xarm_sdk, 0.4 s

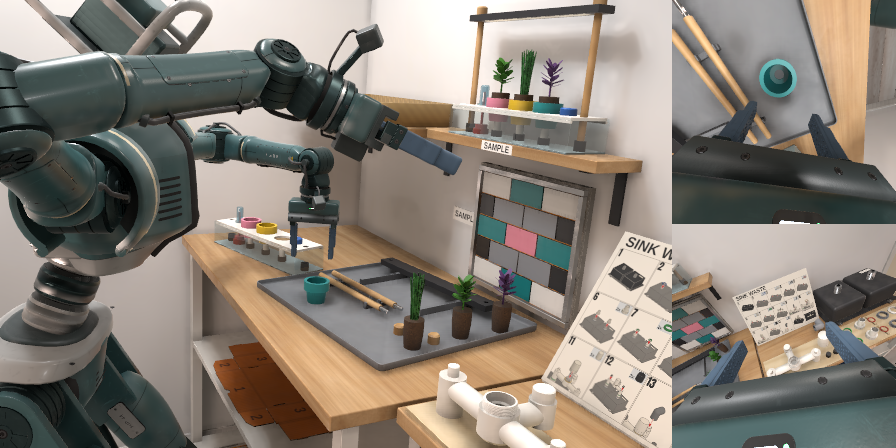R 480 -304 424, 91 7 -40, 8 -100 0, 110. L 379 345 109, 0 0 -100, -98 17 0, 73. Base. Camera 300 -1046 517, 9 97 -24, 100 -8 5
right.set_servo_cartesian([479.9, -303.8, 423.6, 179.9, -66.2, 4.7])
right.set_gripper_position(850)
left.set_servo_cartesian([379.3, 344.5, 109.5, 180.0, 0.0, -100.0])
left.set_gripper_position(565)
base.move(0.0, 0.0, 0.0)

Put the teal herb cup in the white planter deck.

right.set_servo_cartesian([479.9, -303.8, 423.7, 179.9, -66.2, 4.7])
left.set_servo_cartesian([391.1, 310.2, 88.5, 180.0, -0.2, -100.0])
base.move(-0.1, 0.1, 0.0)
